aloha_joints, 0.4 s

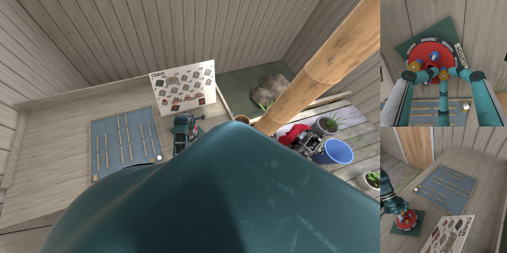R joints 53 7 94 -10 -62 -165, 311 -340 94, 0 -1 -100, -40 92 0, 24, tips 0 -20 152, 17 10 152, -18 10 152. Torso joints 830. Base. Head -53 63. Camera 69 -50 885, 28 -36 -89, -79 -61 0
[0.933, 0.126, 1.632, -0.171, -1.076, -2.884, 0.16, 0.000, -0.020, 0.152, 0.017, 0.010, 0.152, -0.018, 0.010, 0.152, 0.830, 0.000, 0.000, 0.000, -0.918, 1.097]

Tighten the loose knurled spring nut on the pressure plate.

[0.928, 0.125, 1.634, -0.191, -1.080, -2.854, 0.02, 0.000, -0.018, 0.152, 0.010, 0.006, 0.153, -0.014, 0.008, 0.152, 0.830, 0.000, 0.000, 0.000, -0.916, 1.097]
